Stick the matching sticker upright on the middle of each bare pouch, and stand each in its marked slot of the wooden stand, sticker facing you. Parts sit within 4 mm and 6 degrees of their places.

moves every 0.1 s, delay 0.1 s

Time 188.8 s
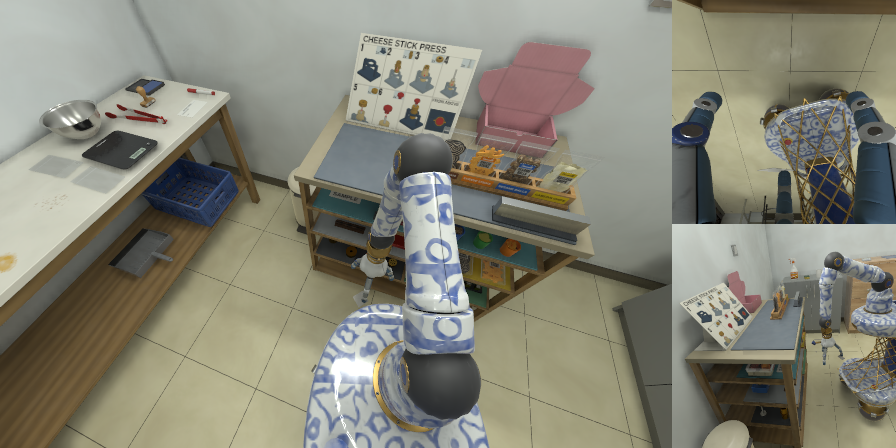C555 R528714343496599489564495423142t500418647i571541647m438537648e535569333

R505449503505500498500e497455467
R505450503504500498500e499458464
R506450503504500498500e501461461
R508450503504501498500e503464459
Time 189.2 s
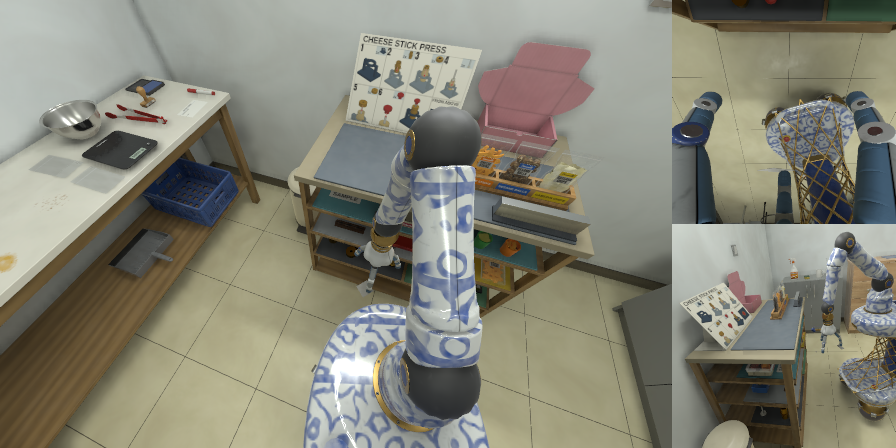C555 R530693344498600497564499423142t500418647i571541647m438537648e534551318

R510450503504501499500
R511450504503501499500
R511450503503501499500
R511450503503502499500
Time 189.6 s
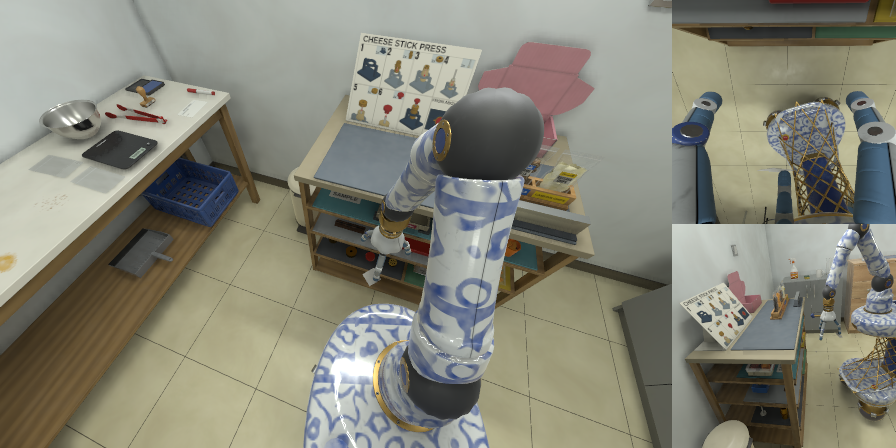C555 R534672346500600503563502422142t500418647i571541647m438537648e536538299

R513450503503502499500
R514451503502502500500
R514451504502502500500
R515451505503501499500
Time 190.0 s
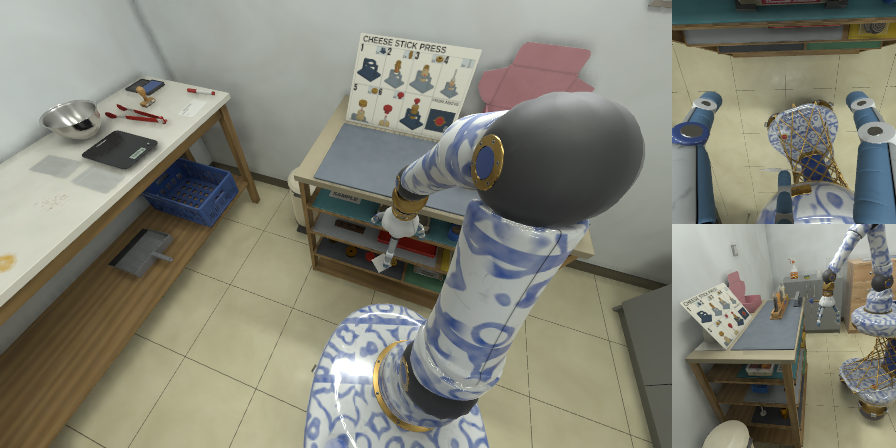C555 R539651347501600508561506421142t500418647i571541647m438537648e537531281

R518453508503501499500
R522458513504502498500
R526463519505503497500
R531471524506503497500
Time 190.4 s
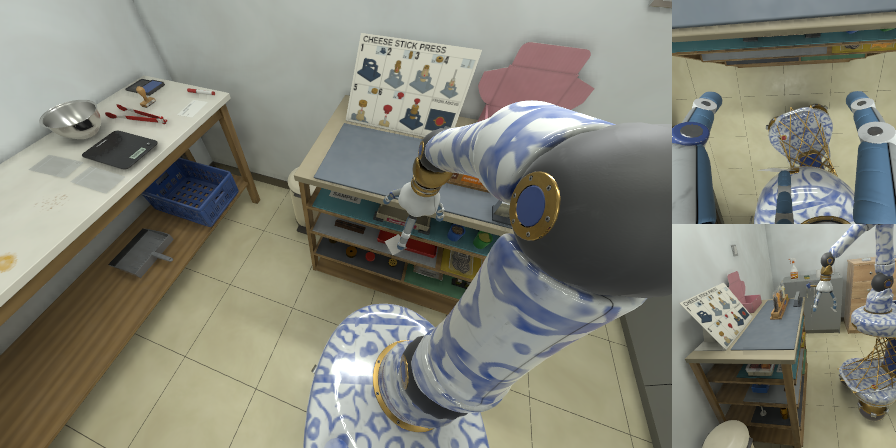C555 R548632351503599514559509420142t500418647i571541647m438537648e538529272

R534479529506503496500
R535490534507502495500
R535497536507502495500
R534502536507502495500
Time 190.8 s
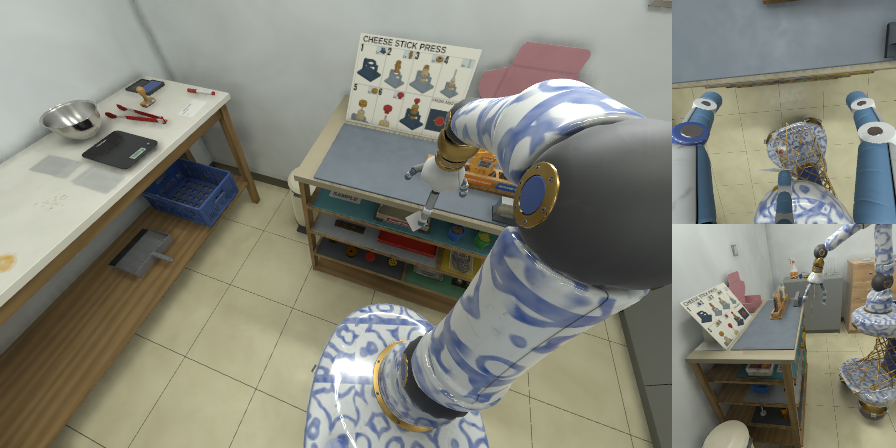C555 R560625362508597521557513419142t500418647i571541647m438537648e539530276

R533504535507503495500
R529505531506502496500
R525505526506502496500
R518504519
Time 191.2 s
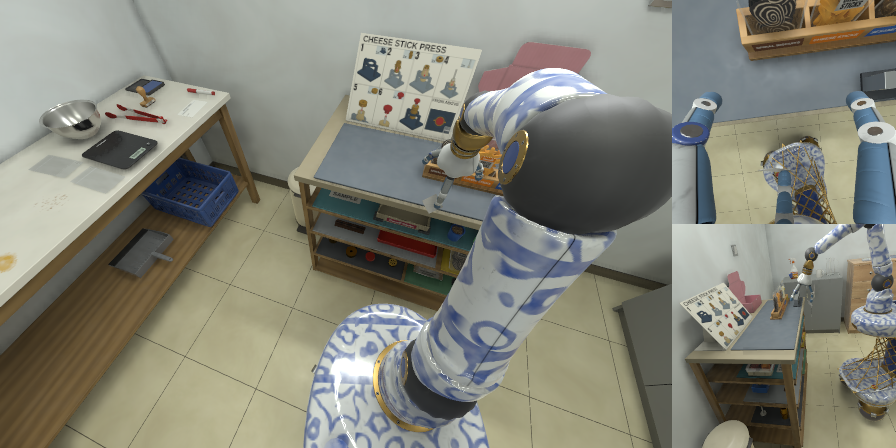C555 R575626378515594529555517418142t500418647i571541647m438537648e543534289

R512502514503501498500
R506501507
R503500503
R500500500501500499500
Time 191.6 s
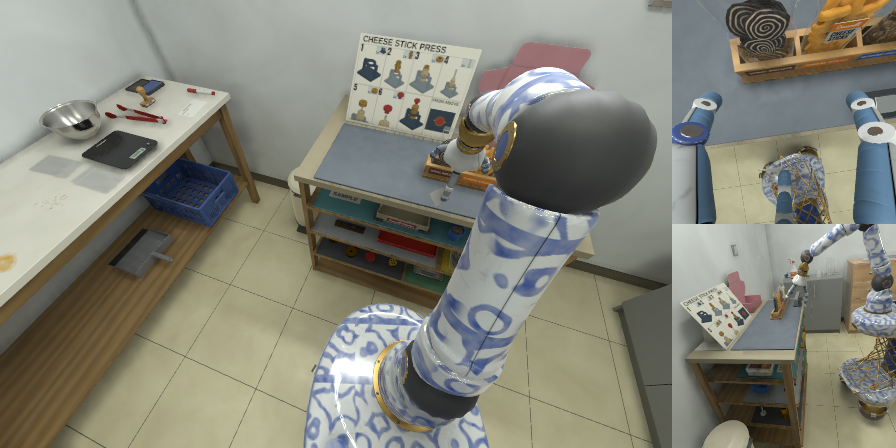C555 R580627383517593532554518418142t500418647i571541647m438537648e544535292

hold
hold
hold
Rm499500500
Rm497501500
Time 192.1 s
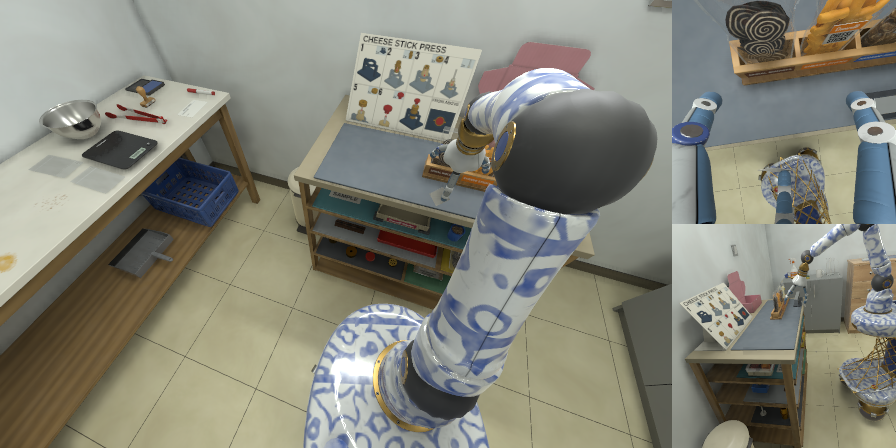C555 R580627383518593533554518418142t500418647i571541647m438537648e544535292

Rm494503499
Rm493504499
Rm494503499
hold
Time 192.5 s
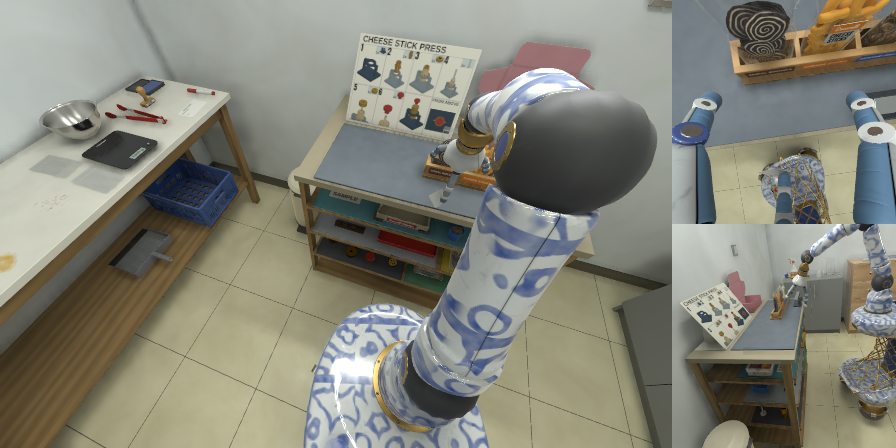C555 R580627383518593533555518418142t500418647i571541647m431540647e544535292

hold
hold
Rt500501500i499500500
R503500501t500506500i494497500m506497500
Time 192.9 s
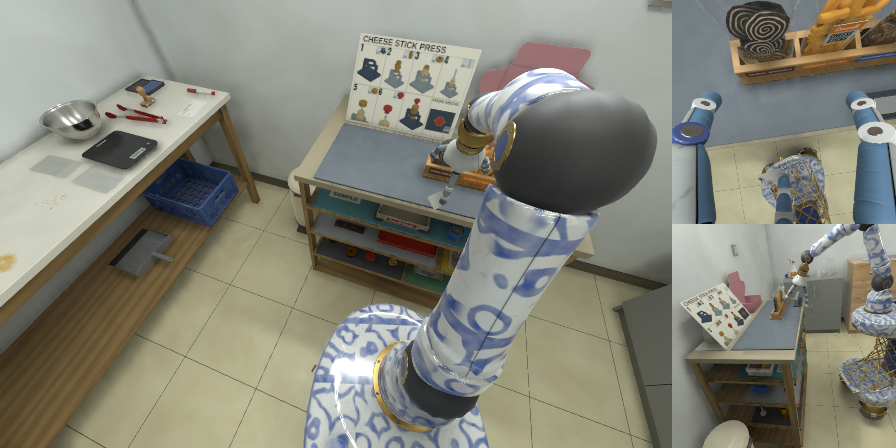C555 R580627383518593533555518418142t500418647i571541647m429541647e544535292

R505500502t500512500i490494500m511494500
R506500503t500511500i491495500
R506500503t500509499i491495499m508495499
R506500502t500506499i491495499m495503499
